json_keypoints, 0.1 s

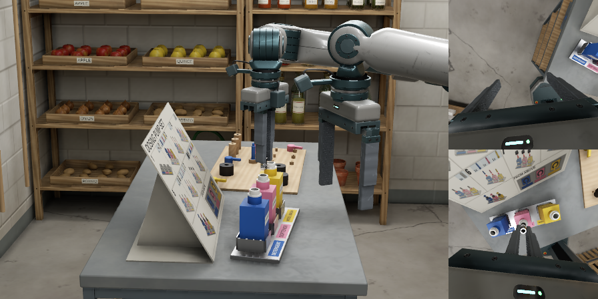R 639 -117 194, 0 0 -100, -85 -53 0, 15. L 675 313 254, 0 0 -100, 0 -100 0, 128. Base. Camera 1323 1401 679, -35 -90 -27, -93 36 0
{"right": {"points": [639.0, -116.2, 313.6, 653.5, -107.3, 193.5, 623.9, -125.7, 193.7]}, "left": {"points": [675.3, 312.6, 373.5, 675.0, 238.5, 253.6, 674.9, 386.5, 253.5]}, "base": [0.0, 0.0, 0.000]}

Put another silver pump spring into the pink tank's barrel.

{"right": {"points": [639.3, -117.1, 309.8, 648.1, -111.6, 189.9, 631.1, -122.1, 189.8]}, "left": {"points": [674.8, 311.6, 374.0, 674.4, 237.6, 254.0, 674.3, 385.6, 254.0]}, "base": [0.1, 0.1, 0.001]}
